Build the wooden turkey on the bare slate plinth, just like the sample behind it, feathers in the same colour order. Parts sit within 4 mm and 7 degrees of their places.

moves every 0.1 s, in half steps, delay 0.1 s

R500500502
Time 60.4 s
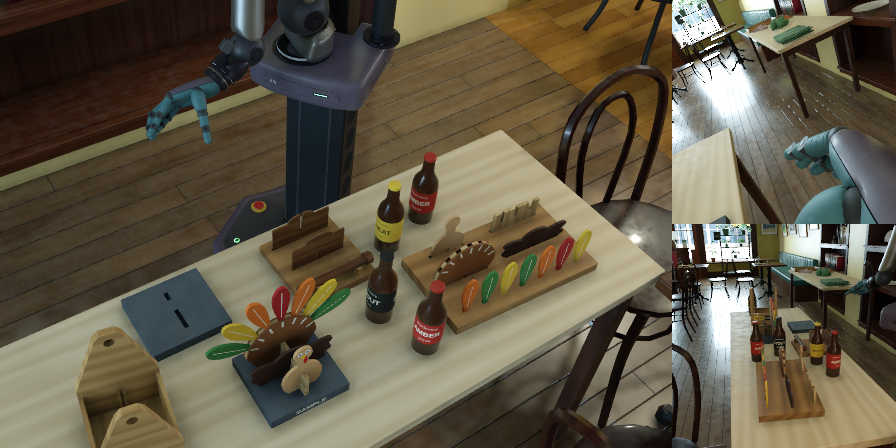C546 R435786586493554416400498508096t515488623i521606624m504606625r487607622l472604602e469677652

R500504502e500506500
R500518502e500520500
R500538502e496538498
R500556502e490554494
R500564502e486564491
R500564500e488564492
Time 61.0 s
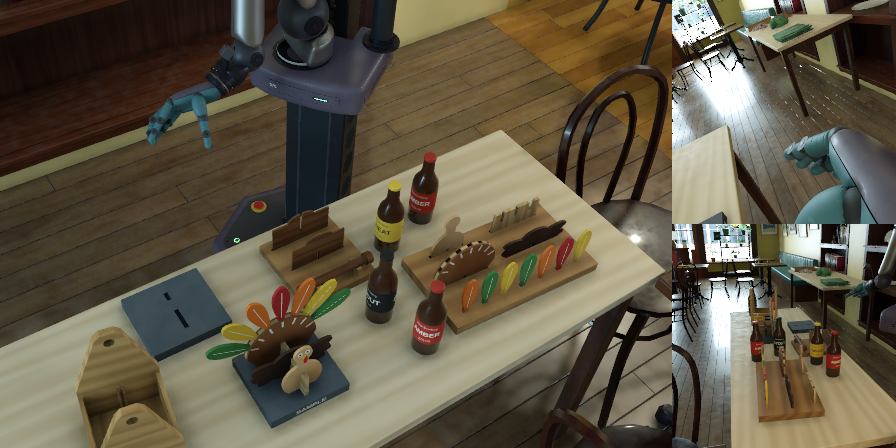C546 R435793587493555416400498508096t515488623i521606624m504606625r487607622l472604602e467685651

R500554500e502556502
R500538500e518542511
R500520502
hold
hold
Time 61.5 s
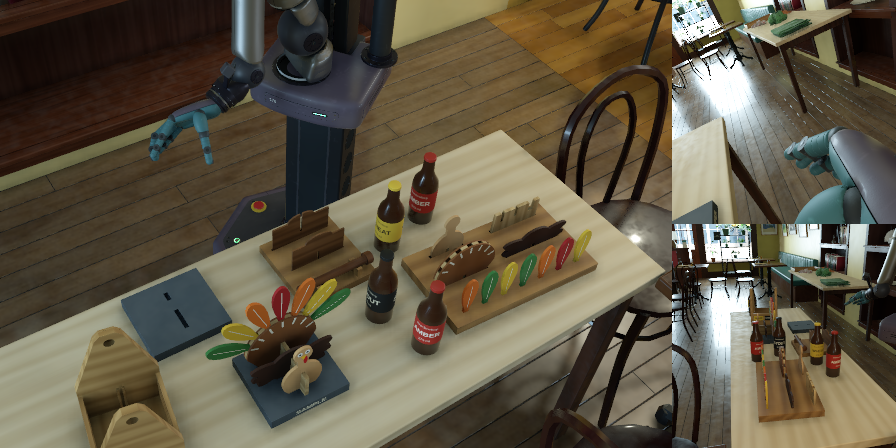C546 R435801586493554416400498508096t515488623i521606624m504606625r487607622l472604602e469692652

hold
hold
B500500503
B500499512
B500497525
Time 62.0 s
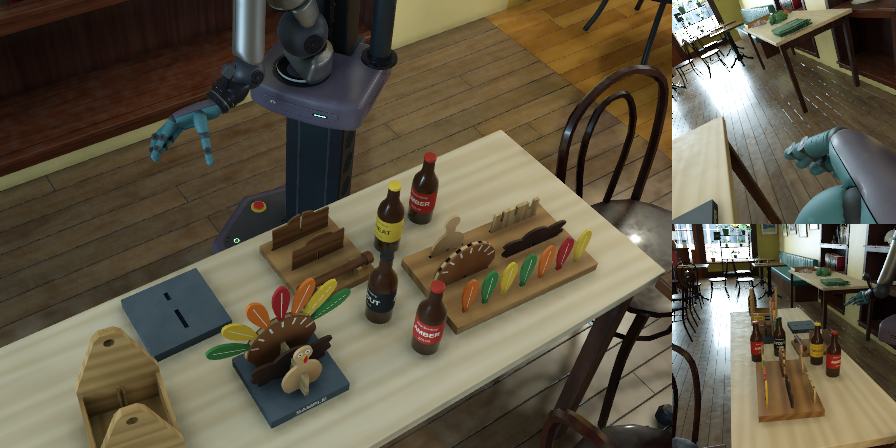C546 R436801586494554416400498506096t515488623i521606624m504606625r487607622l472604602e469692652

B500496537
B500495548
B500494557
B500494565
B500493571
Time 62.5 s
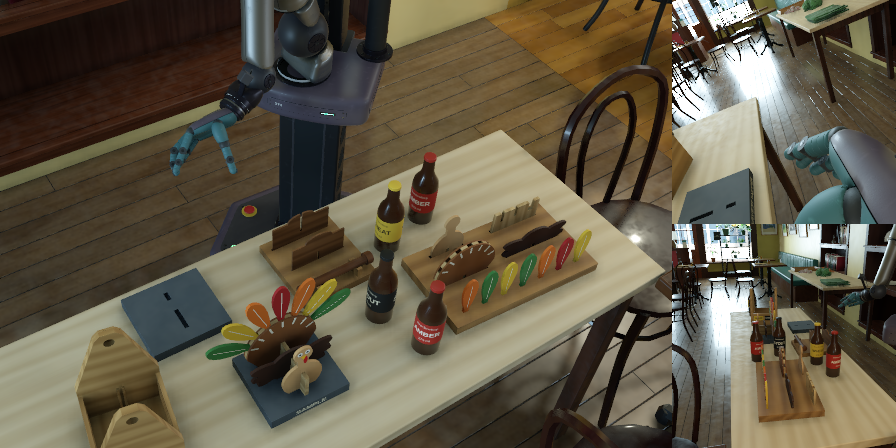C546 R452802576510554417401498487096t515488623i521606624m504606625r487607622l472604602e472692647

B501493575
B501492577
B500492577
B500492575
B500493570
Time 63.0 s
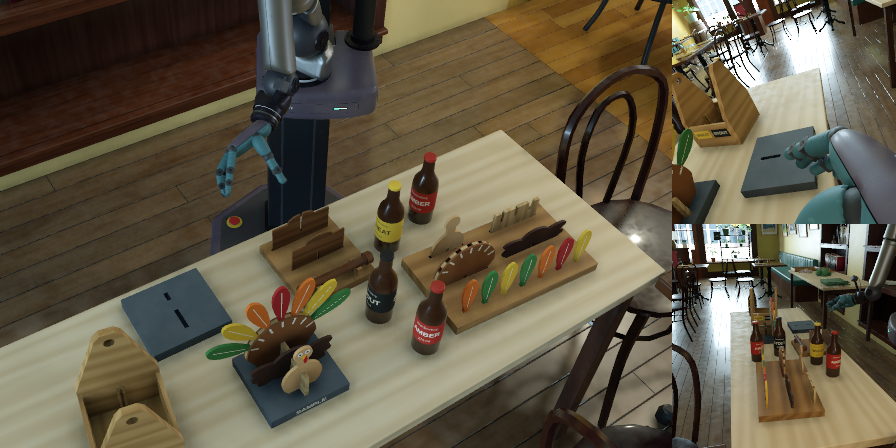C546 R479802567533554423408498460096t515488623i521606624m504606625r487607622l472604602e479692641

B500494564
B500495556
B501495547
B500496536
B500498524
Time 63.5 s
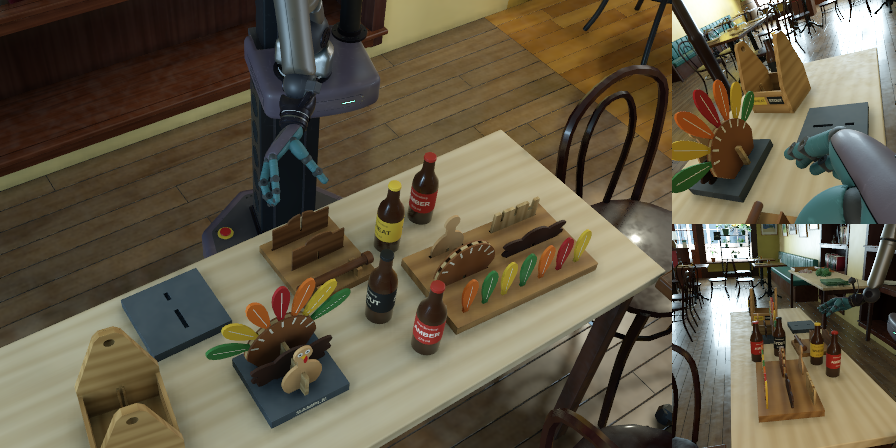C546 R499802566547554431418498443096t515488623i521606624m504606625r487607622l472604602e484692638

B500499512
hold
hold
hold
hold
hold
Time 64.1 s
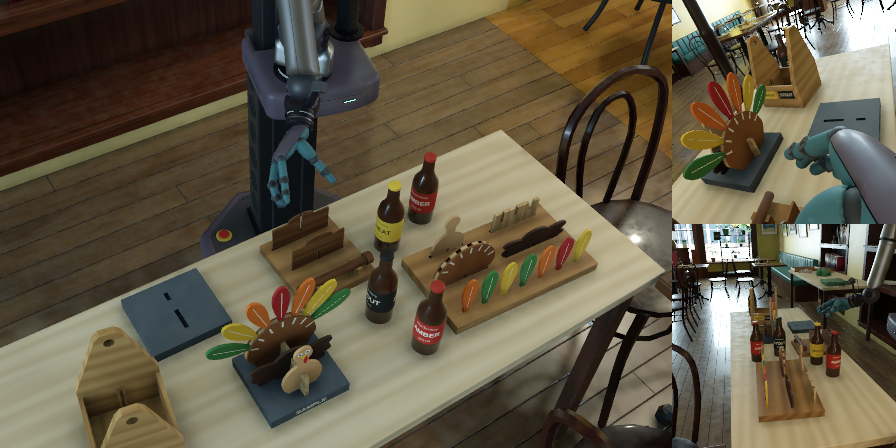C546 R501802566549554432419498441096t515488623i521606624m504606625r487607622l472604602e485692638

Rr500497501
Ri501500500m501500500r500476499l501488505
Ri502500500m502500500r501442481l505457504
Ri502500500r502441455l507438480
Rr503464451l505451456
Rl503480459
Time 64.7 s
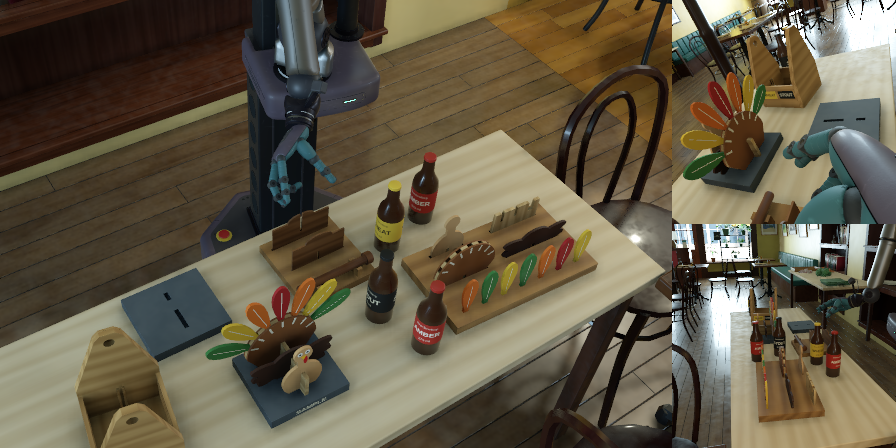C546 R501802566549554432419498441096t515488623i523605624m506606625r490540581l478540584e485692638

hold
Rl500501492
R503492500t500508501i500489501m500492500r500501495l500501495
R515474497500498503500t500512501i500485501m500488500
R535454492498494509500t500514501i501487500m500488500
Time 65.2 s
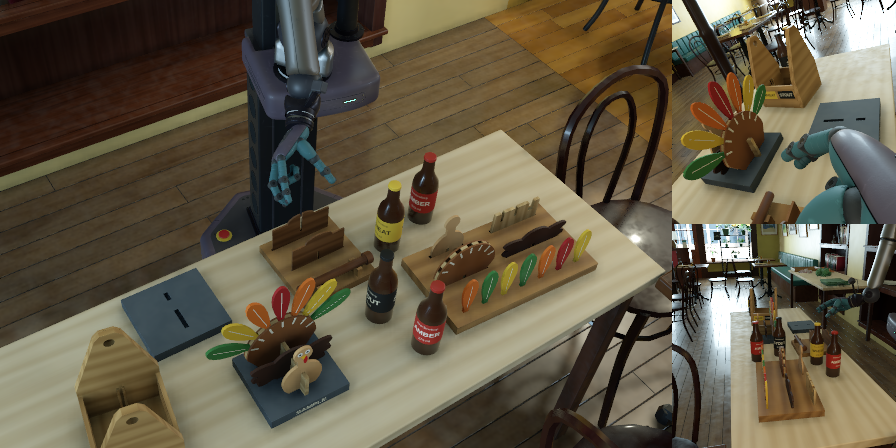C546 R502801566549555432419498441087t515495624i523595626m506599625r490540567l479539560e486692640

R561440487498486519500t500512500i501489500m500488500
R585436483498480529500t500513500i500488500m500488500
R599442482495474535500t500513500i500488500m501488500
R606452485495472539500t500512500i500488500m501488500
R610462487493470538500t500510500i500488500m500488500
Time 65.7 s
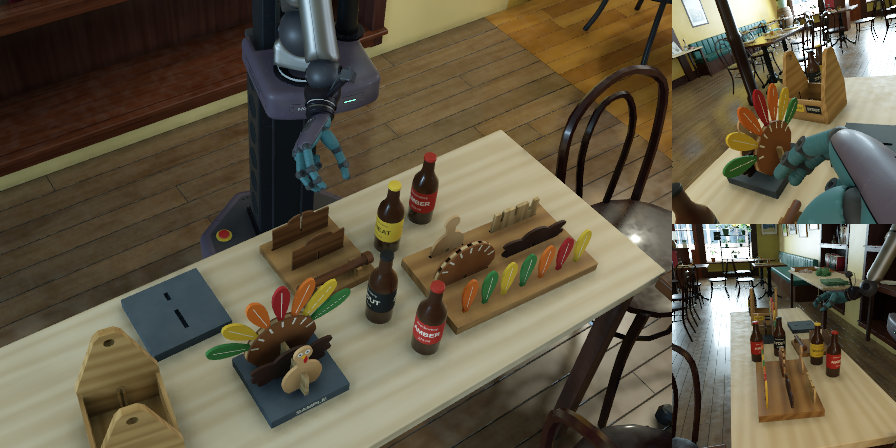C546 R517790563546562437429483431048t515515624i524576625m507580625r490541566l479539559e493688653

R613470490492470539500t500509500i500489500m500488500
R615478494492468539500t500509500i500495500m500489500
R618484496493468541500t500505500i500497500m500495500
R618490499496470540500t500504500m500497500
R620496503499470543500t500501500i500498500
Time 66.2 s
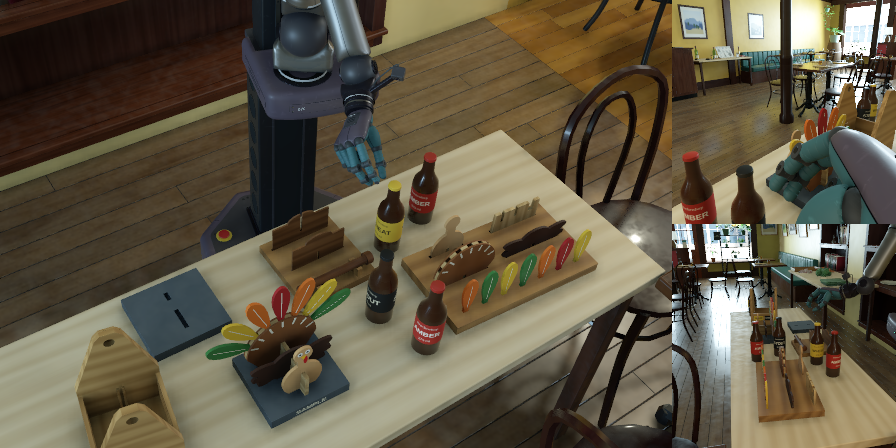C546 R540786562541571443452463420026t515526625i524566626m506567625r490541566l479539559e497689650

R620502506502472542500t501508498i499495499m500495498r500500499l500500499
R621506509502472542500t500502500i500499500m500499500r500499500l500500501
R618510512502472542500i500501500
R616516515504472544500m500502501r500500501l500500501e536520442
R613520518502472545500
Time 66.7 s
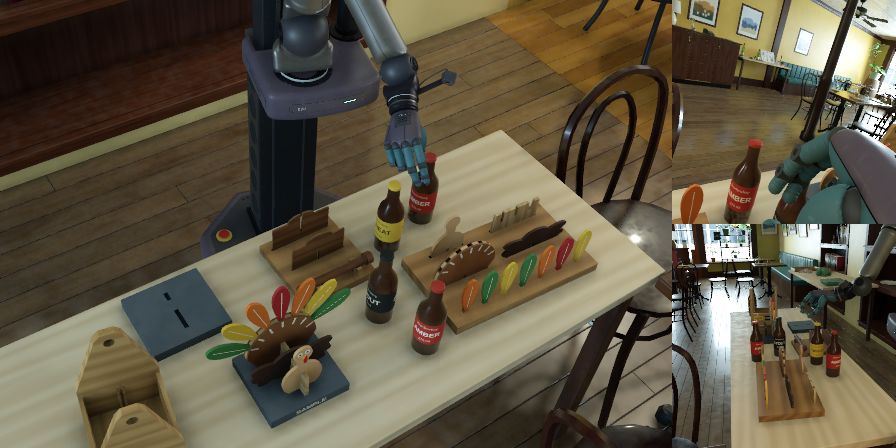C546 R563788563528582450480454413022t515529624i524565625m506565625r490540566l478539560e502691641

R611526521502474545500
R607530523502474545500
R604534527504474544500
R598536527506476543500
R593536528508478545500
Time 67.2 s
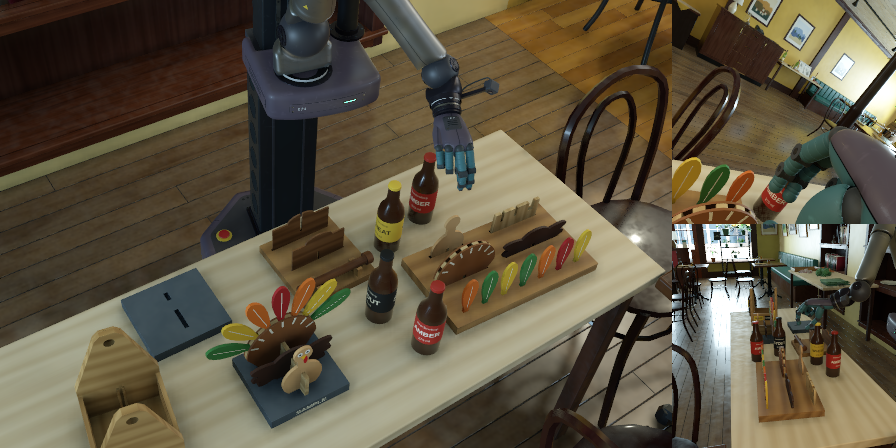C546 R584794568510589456510455411022t515528625i524565625m506565625r490540566l478539560e513697629

R586538527512480546500
R578538527514482547500
R573540527515482545500
R569540529518484545500
R566542529518484545500
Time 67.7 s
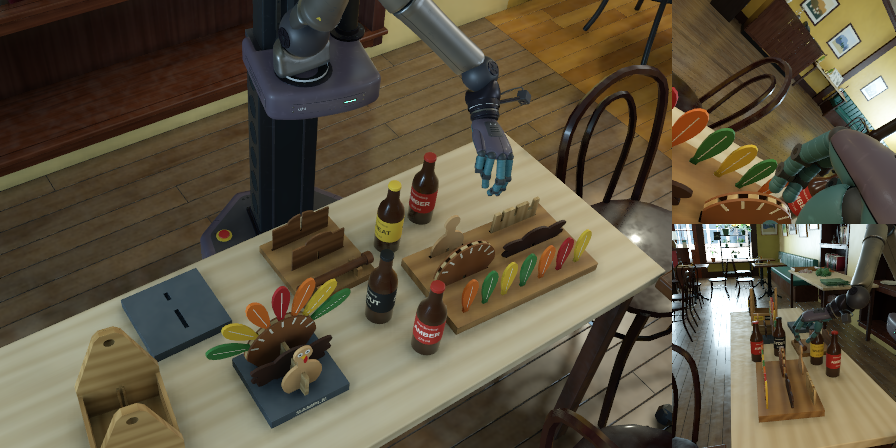C546 R599802573486592464533470410022t515528625i524565625m506565625r490540566l478539560e526705622

R563546530518484545500
R561552533518484545500
R559558534518484542500
R557566538517488536500
R550570537514490527500
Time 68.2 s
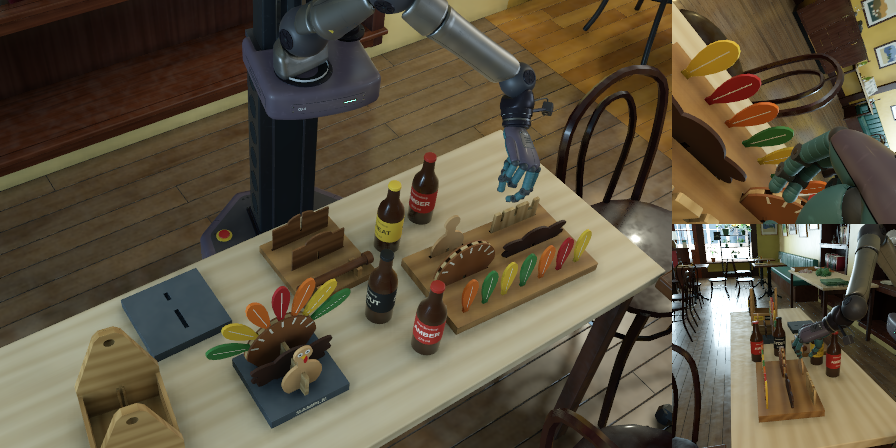C546 R610812579462589473547493412022t515528625i524565625m506565625r490540566l478539560e541717617

R535564530
R519550521504498508500
R507530511
hold
hold
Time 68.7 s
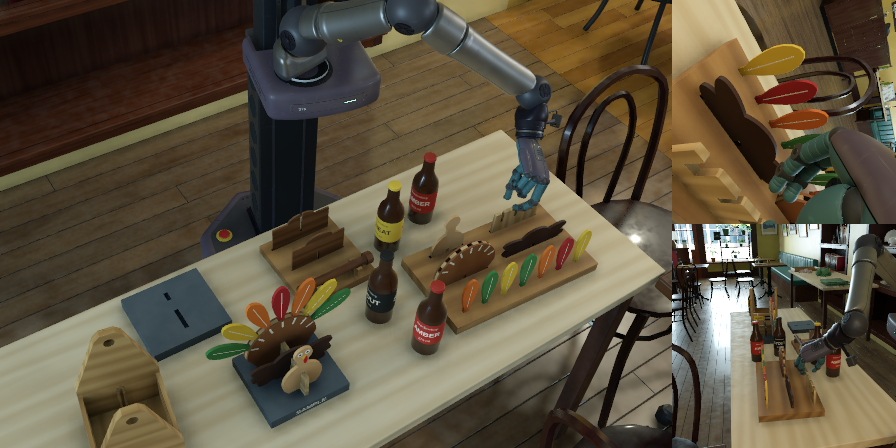C546 R615822583456586475549500413022t515528625i524565625m506565625r490540566l478539560e548725616

R499500502
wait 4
R496498502
R495496503
hold
hold
hold
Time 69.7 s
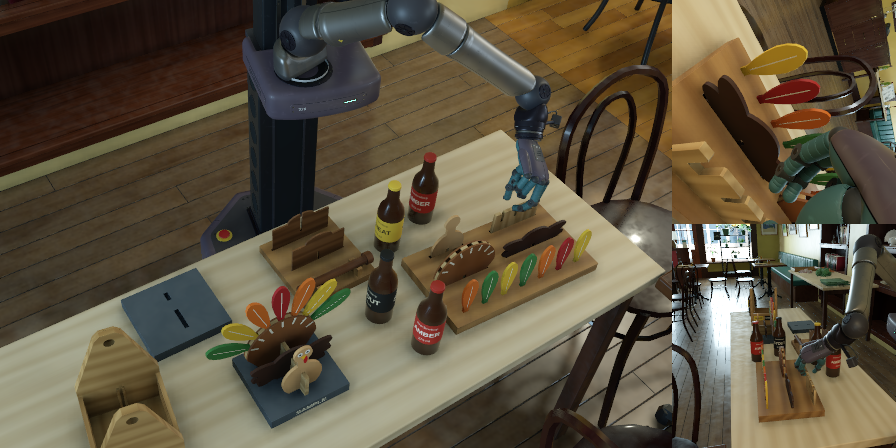C546 R615822584456587475549500413022t515528625i524565625m506565625r490540566l478539560e548725616

R498520503
R498542506t500506500i500495500m500495500
R498556506
R496552505t500506500i500495500m500494500
R496536502t500505500i500495500m500494500
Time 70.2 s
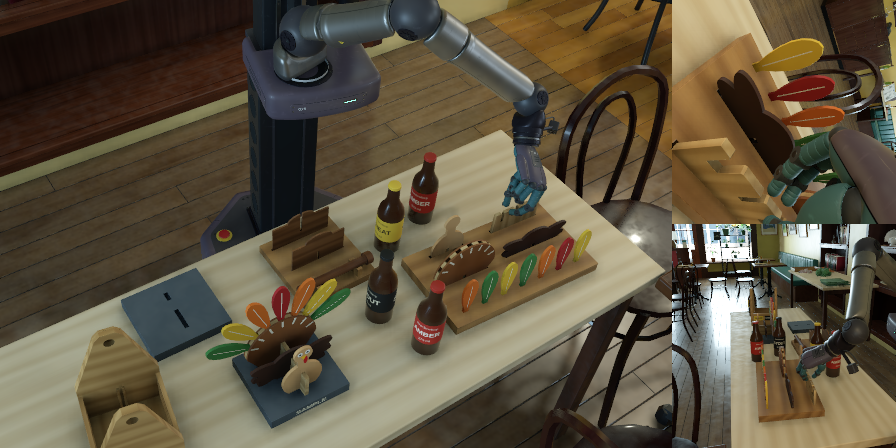C546 R615829584456587475549500413012t515534625i524560625m506560626r490540566l478539560e551729616

Rt500505500i500495500m500494500
Rt500505500i500495500m500494500
R499500502t500500499i500496500m500499500
Rt501506498i499498499m499497498r500500499l501500499
Rt501512496i499496498m499495497r500500497l501500497
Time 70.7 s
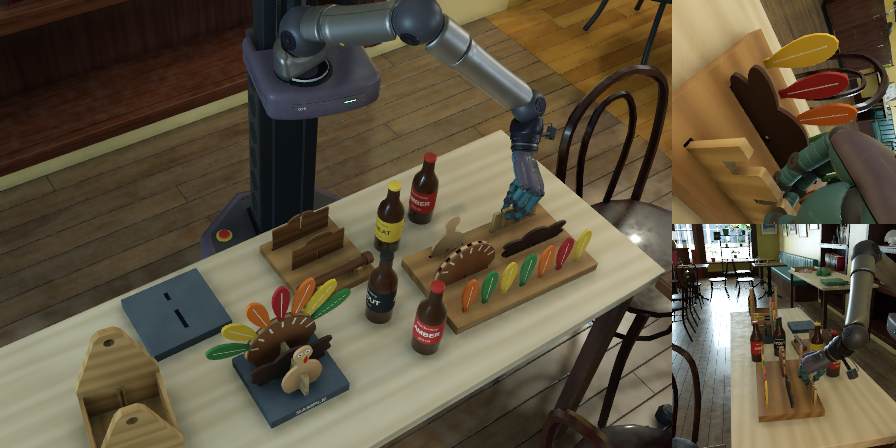C546 R615831584456587475549500413005t515536625i524556626m506556626r490540566l479539560e552730615

Rt502516495i499495498m499494497
R499496502t502514495i499495498m500494497r500500497l500500497
R499484502i499494498m500493497r500500497
R499470502r500500497l501500498
R497460500r500500497l501501498
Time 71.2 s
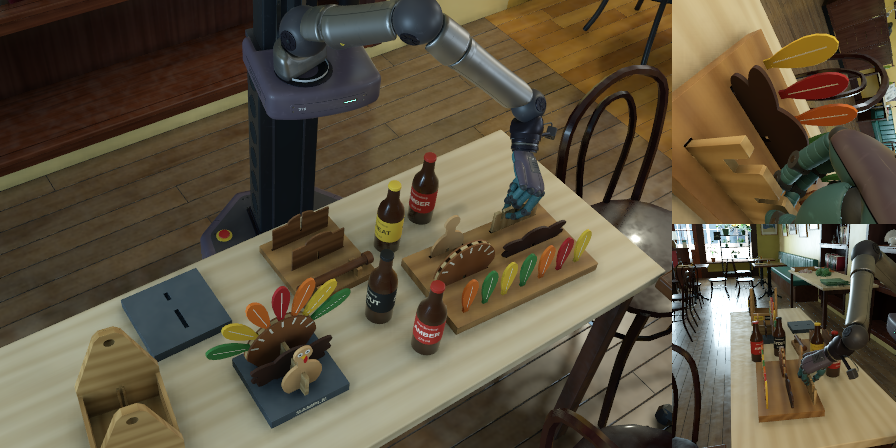C546 R615830584457587475549500413004t515538624i524556626m506556626r490540561l479540556e551729616

R496460502
R496472502r500500497l500500498
hold
Rt501513496r500501498l500500498
hold
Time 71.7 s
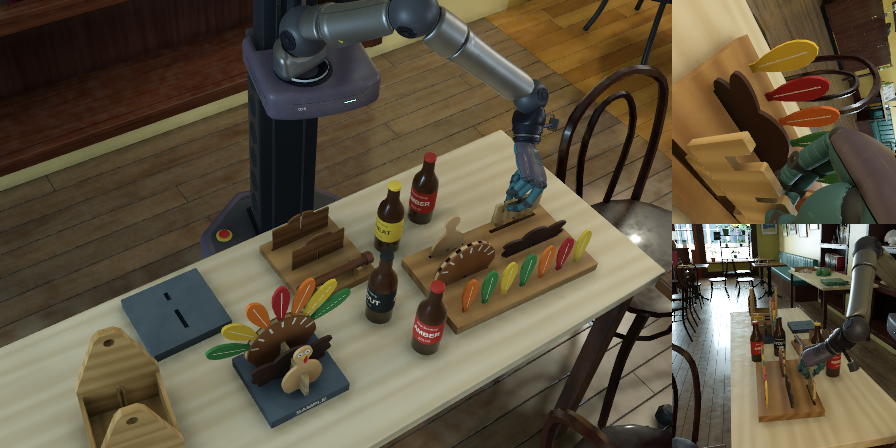C546 R615825584456587475549500413004t515538624i524556626m506556626r491540558l479540553e549727616

hold
R494472495i498493497r499501499l500501499
R486446489
R470414476500502500500
R452396464502506501500r500501499l500501499
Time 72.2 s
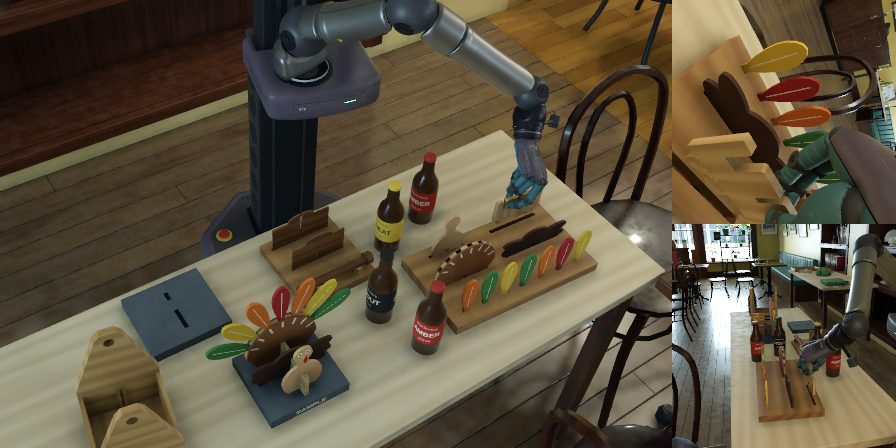C546 R613819583457587475549500413004t515538624i523556625m506556626r490541557l478541551e546723616

R432390454502512501500
R416392448503516502500
R403402446503518502500
R394412444502520504500
R385422442502522504500
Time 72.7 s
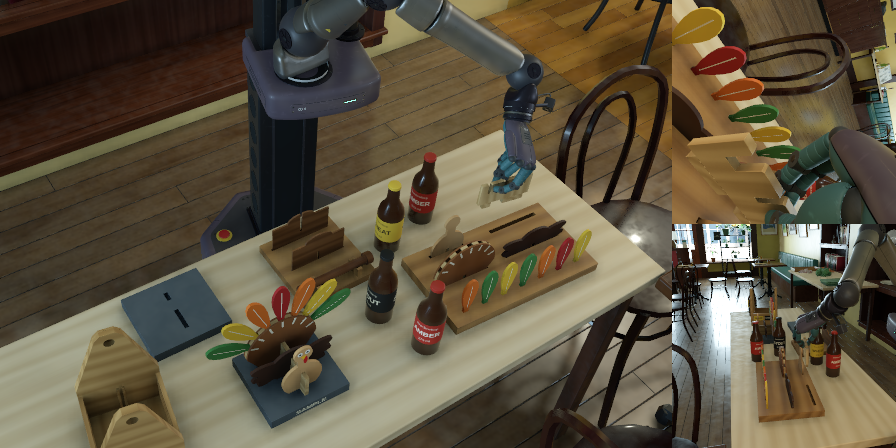C546 R597799573453586481540502408004t515538624i523556625m506556626r490542556l478542551e530710618

R380432443502524504500
R374444443502526504500
R368452444499526504500
R364462446498526503500
R361470446498526503500
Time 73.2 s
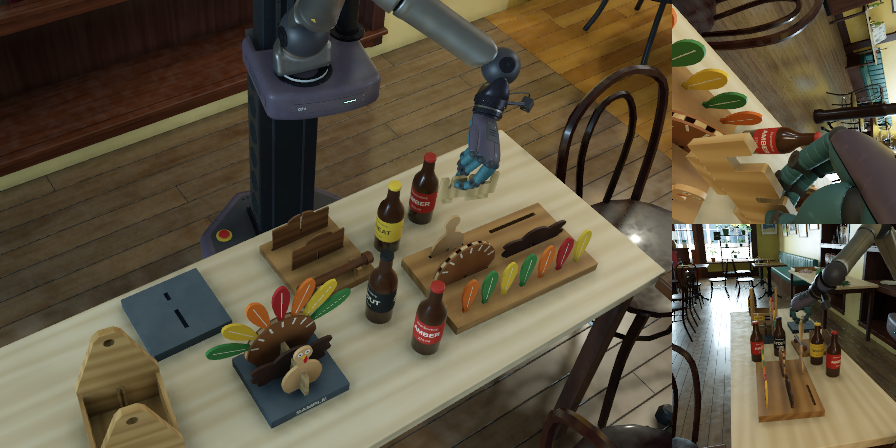C546 R573788562449585489524503403004t515538624i523556625m506556626r490542556l478542551e516702621

R360478448498526503500
R357484448497526500500
R357490448497528500500
R356494450496528499500
R356502452494530501500
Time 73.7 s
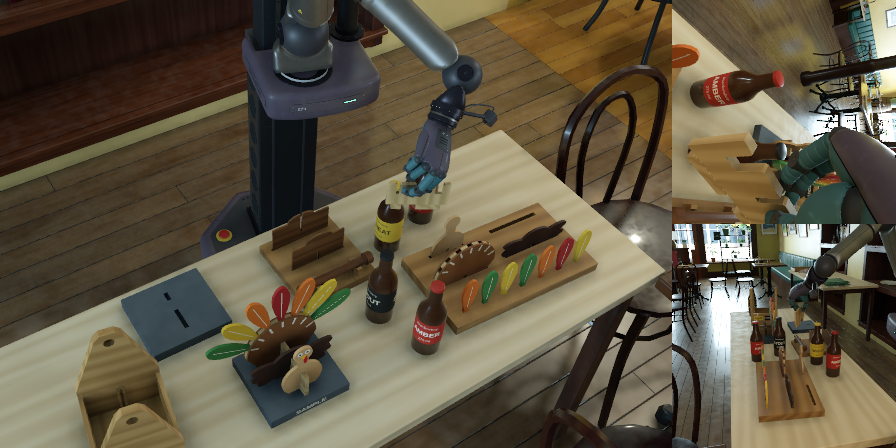C546 R546785552447585498506501400004t515538624i523556625m506556626r490542556l478542551e505698625

R356506452494530501500
R355510454494532501500
R355516454496532499500
R354520456496534499500
R356524457496534499500
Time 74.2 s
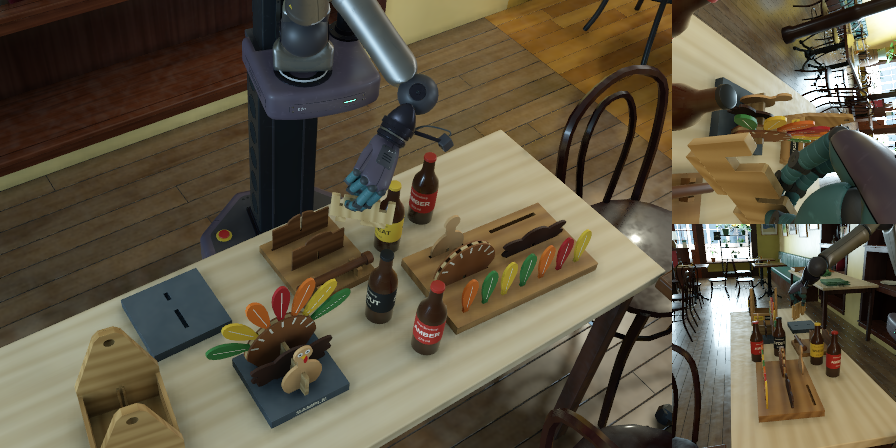C546 R518788542447585506485498401004t515538624i523556625m506556626r490542556l478542551e498697625

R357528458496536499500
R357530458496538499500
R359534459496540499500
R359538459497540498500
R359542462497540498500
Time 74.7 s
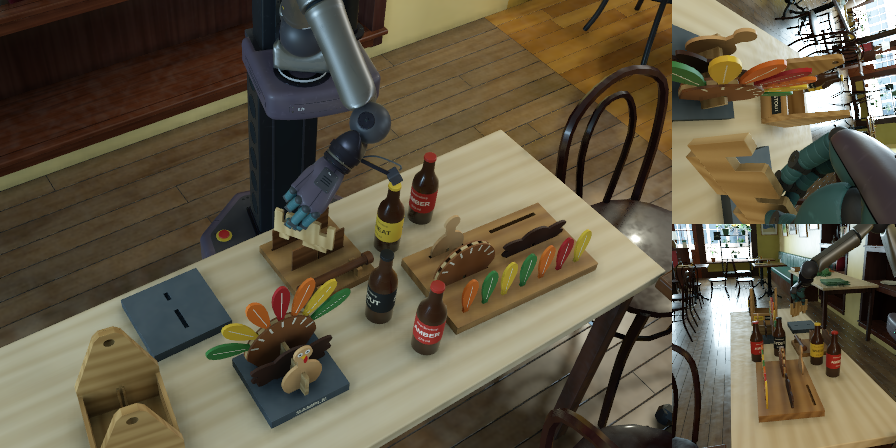C546 R491794534451586518460496408004t515538624i523556625m506556626r490542556l478542551e492701619

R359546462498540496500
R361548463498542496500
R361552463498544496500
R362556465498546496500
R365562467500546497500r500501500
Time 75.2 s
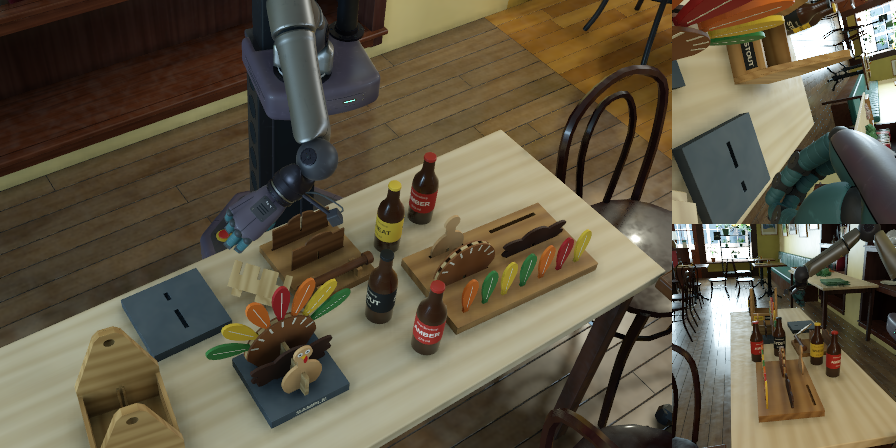C546 R464804527461587530435497424000t516544623i523553624m506551624r490542556l478542551e485711608

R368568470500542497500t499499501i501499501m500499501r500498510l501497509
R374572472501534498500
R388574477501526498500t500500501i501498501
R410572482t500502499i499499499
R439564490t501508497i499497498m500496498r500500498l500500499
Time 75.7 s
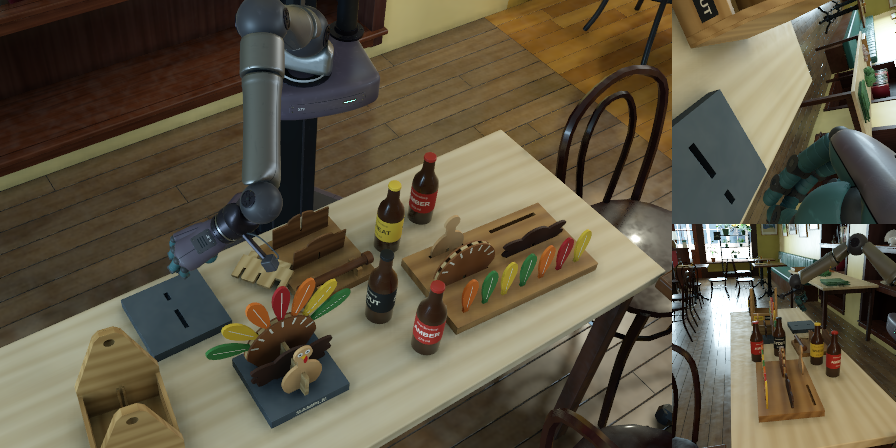C546 R441818521470587539420499440000t515542624i524552625m506551625r490540566l479539559e476726596

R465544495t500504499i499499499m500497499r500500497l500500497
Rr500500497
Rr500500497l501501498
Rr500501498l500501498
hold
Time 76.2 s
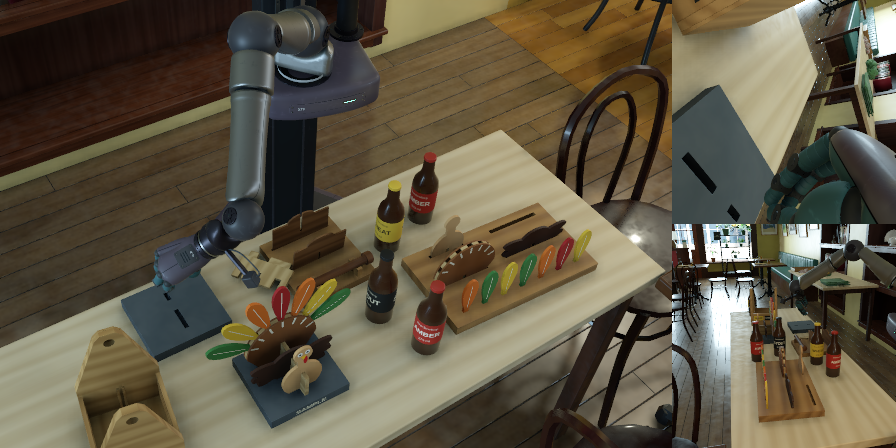C546 R436824520471587539419499441000t515543624i523553625m506551625r490541561l479540555e474730594

R508486506500498497500t500498500i501503501m500503500
R516468512498494493500t499480503i503520503m501521503r500500502l500500502
R531456525494486485500t500465502i502534502m501533502r500499504l501499503
R549458541490476477500t500461500i501534500m500533500r500499505
R566470558487470472500t500474498i498522498m499521498r500500502l500499502
R581486569486466469500i498511498m499513498r500500501l500500502
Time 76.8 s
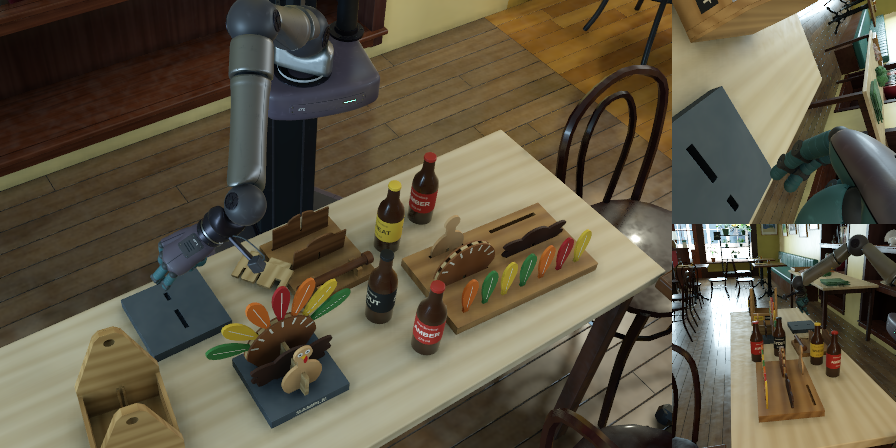C546 R440819523474590535423502436056t515512627i526584628m507581628r490540565l479539558e472723600

R589502578485466468500
R595518586485466465500m500504499
R594532587483466464500
R590542587484468462500
R579552578486470463500
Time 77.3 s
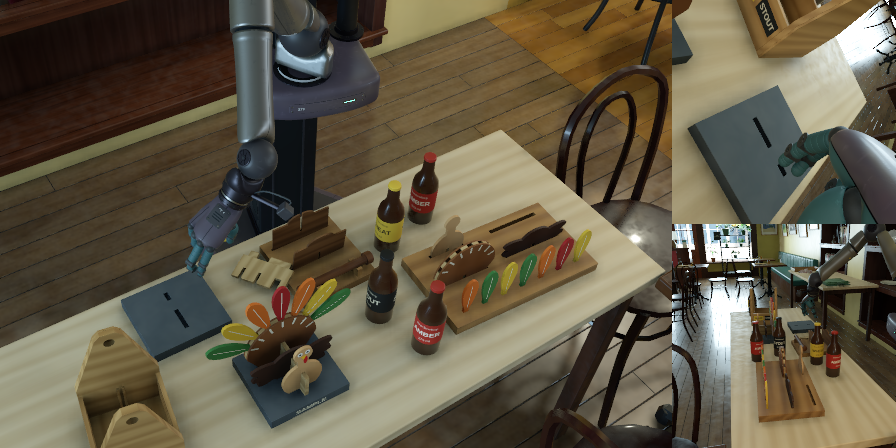C546 R459821538490598519444510418081t515499625i524595626m506595625r490540566l479539560e470706618

R563558568488476467500
R544558550491482475500
R528554532e509508482
R516542518499494492500e510510477
Re508508483
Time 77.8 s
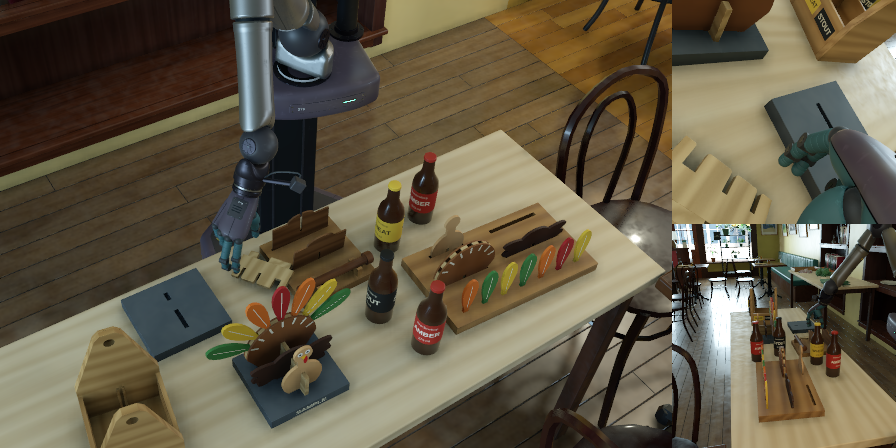C546 R470831548504599512457513411081t515499625i524595626m506595625r490540566l479539560e470705620

hold
hold
hold
hold
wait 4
R500518503501500498500
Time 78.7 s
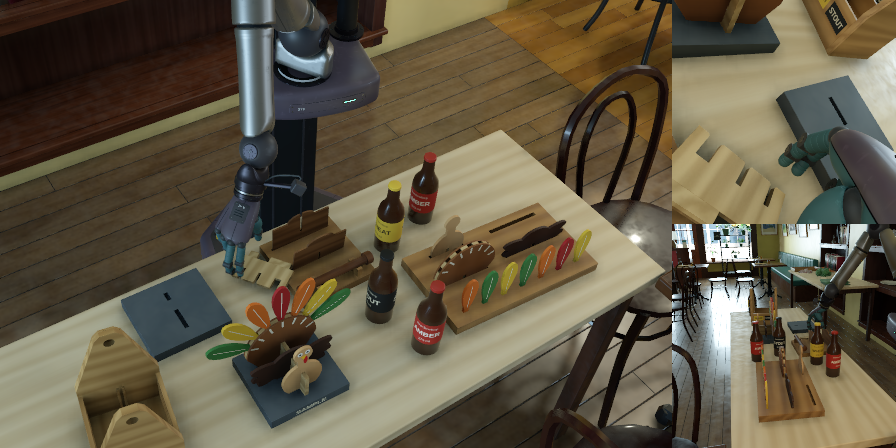C546 R471834549506599512458514410081t515499625i524595626m506595625r490540566l479539560e471706618

R500534503504502498500
R500544503
R499542502504500498500
R498536503
R498528503
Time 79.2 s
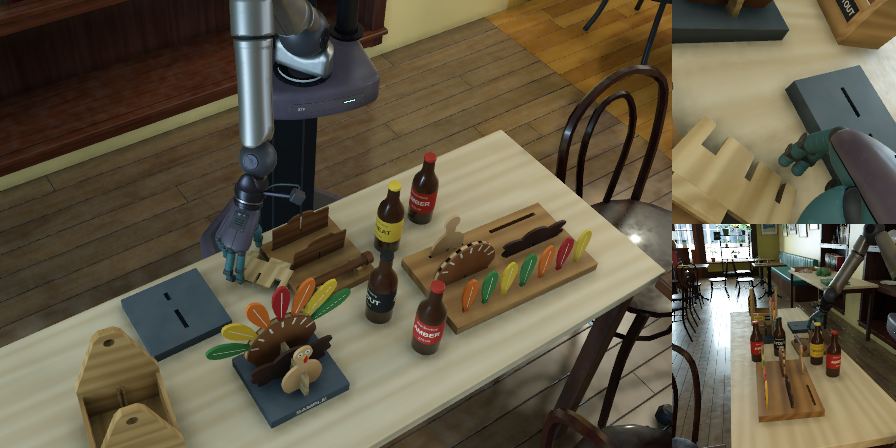C546 R471841549507599515458517411081t515499625i524595626m506595625r490540566l479539560e470710613

R500518503
hold
hold
Rt500504500i500496500m500495500
hold
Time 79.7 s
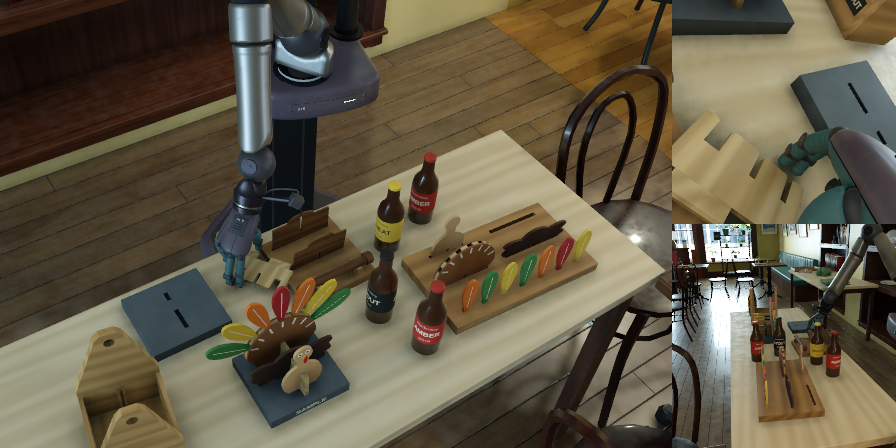C546 R471843549508598516458517411082t514497624i524594626m506595625r490540566l479539560e470711612

Rt501505500i500496500m500495500
Rt501507500i500496500m500495500
Ri500496500m500495500
Rt501508501i500496500m500495500
Rt501508501i500496500m500495500
